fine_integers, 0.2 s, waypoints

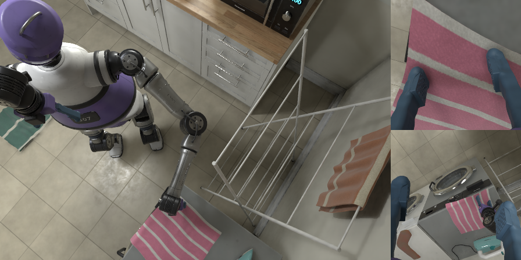R 301 56 1396, 0 0 -100, 0 100 0, 100. L 581 313 867, 0 0 -100, 18 98 0, 70. Camera 609 413 2104, -28 4 -96, 17 99 -1
30130,5604,139636,9,31393,40,10000,58109,31331,86655,2797,31266,12,7024

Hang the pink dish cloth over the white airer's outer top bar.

30320,5684,139612,2,31412,33,10000,57996,31245,86255,2793,31257,13,6019
